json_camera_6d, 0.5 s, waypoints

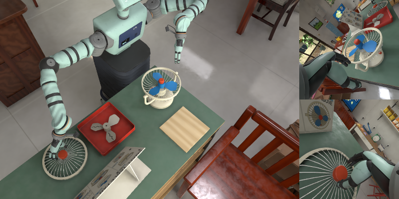R -456 272 1177, 0 53 85, -56 71 -44, 58, tips 12 4 105, 18 74 106, 3 75 106. L 157 -249 1344, -1 53 85, 4 -84 53, 58, tips 13 -4 105, 17 -75 106, 3 -75 105. Base. Camera 1230, 1 -53 -85
{"right": {"position": [-0.456, 0.272, 1.177], "rotation": [0.831, 0.474, -0.290, -0.556, 0.706, -0.439], "gripper": 0.058, "thumb": [0.012, 0.004, 0.105], "index": [0.018, 0.074, 0.106], "middle": [0.003, 0.075, 0.106]}, "left": {"position": [0.157, -0.249, 1.344], "rotation": [-0.999, -0.037, 0.017, 0.041, -0.844, 0.534], "gripper": 0.058, "thumb": [0.013, -0.004, 0.105], "index": [0.017, -0.075, 0.106], "middle": [0.003, -0.075, 0.105]}, "base": [0.000, 0.000, 0.000]}

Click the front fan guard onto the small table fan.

{"right": {"position": [-0.456, 0.272, 1.178], "rotation": [0.830, 0.475, -0.292, -0.558, 0.706, -0.437], "gripper": 0.058, "thumb": [0.012, 0.004, 0.105], "index": [0.018, 0.074, 0.106], "middle": [0.003, 0.075, 0.106]}, "left": {"position": [0.221, -0.334, 1.398], "rotation": [-0.989, 0.123, -0.080, -0.146, -0.842, 0.520], "gripper": 0.058, "thumb": [0.013, -0.004, 0.105], "index": [0.018, -0.075, 0.106], "middle": [0.004, -0.075, 0.105]}, "base": [0.000, 0.000, 0.000]}
